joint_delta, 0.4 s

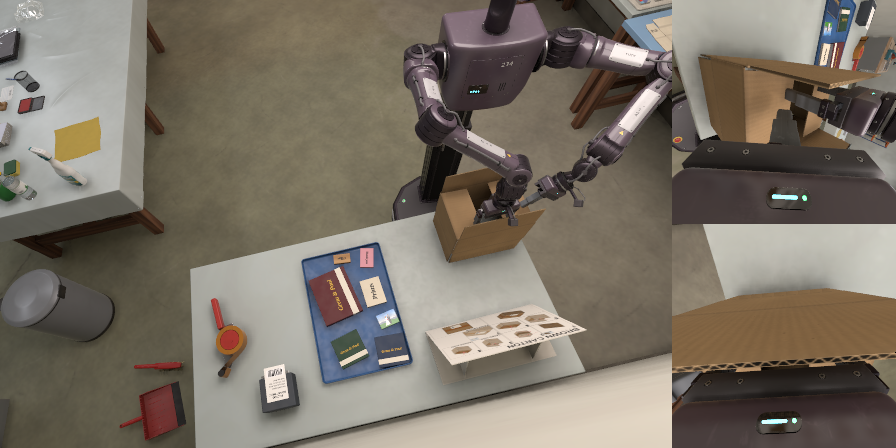R joints 100 3 -120 83 -62 13 -19, 483 13 239, 0 0 -100, 16 -99 0, 109. L joints 96 64 -121 113 -27 17 -31, 449 121 274, 12 -70 -71, 12 -70 71, 0. Torso joints 922. Base. Camera 1084 -451 1492, -45 -7 -89, 5 99 -10

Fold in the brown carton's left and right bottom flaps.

R498503499502502498500501 L558491511576393427563500 B500500500
